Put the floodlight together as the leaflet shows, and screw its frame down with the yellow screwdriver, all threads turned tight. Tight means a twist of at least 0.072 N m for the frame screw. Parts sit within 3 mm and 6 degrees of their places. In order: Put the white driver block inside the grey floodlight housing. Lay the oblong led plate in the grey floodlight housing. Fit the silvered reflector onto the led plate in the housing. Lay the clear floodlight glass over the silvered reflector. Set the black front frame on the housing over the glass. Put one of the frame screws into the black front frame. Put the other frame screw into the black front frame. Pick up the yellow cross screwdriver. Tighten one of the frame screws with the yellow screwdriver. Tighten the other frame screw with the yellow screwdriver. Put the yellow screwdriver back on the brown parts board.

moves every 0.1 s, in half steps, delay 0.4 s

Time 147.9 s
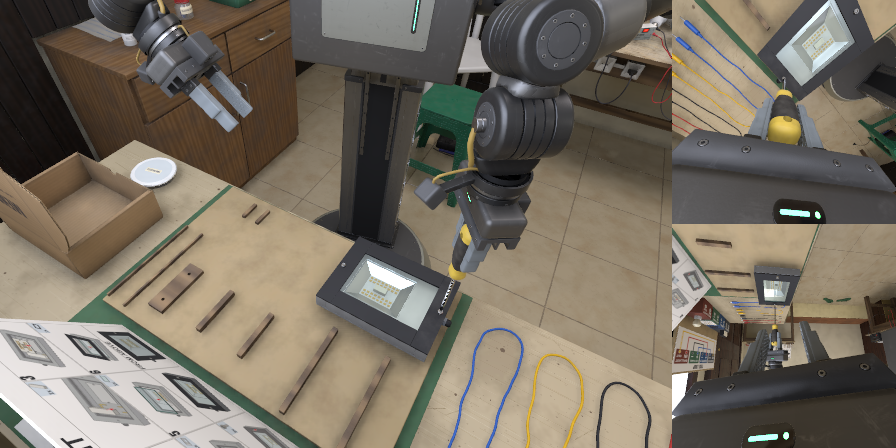C548 R467588385566569473525514596044e378549449 L549611338500600500483500599032e601522364

L499500502500380500500e497494503
L500498500500380500500
L500500500500378500500e501504498
L500500500500378500500e498498499
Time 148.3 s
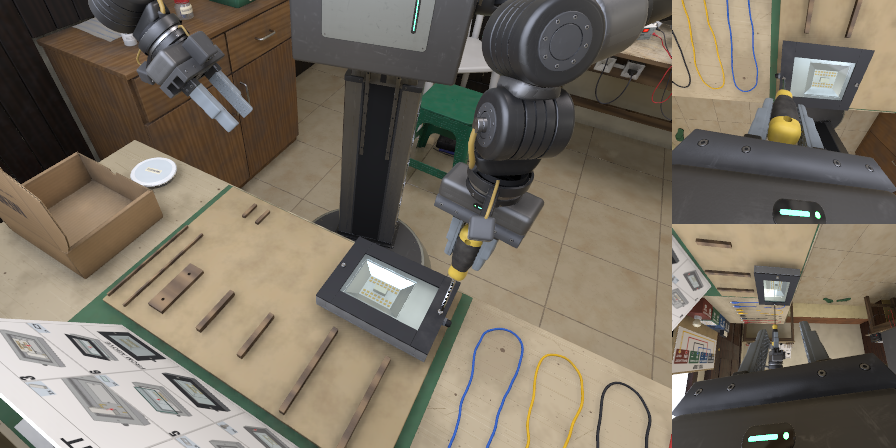C548 R467588385566570473525514596044e378549449 L549611338500600500416500554032e602523363

L500500500500376500500
L499498502500378500500e497496501
L500500500500378500500e497496501
L500498500500378500500
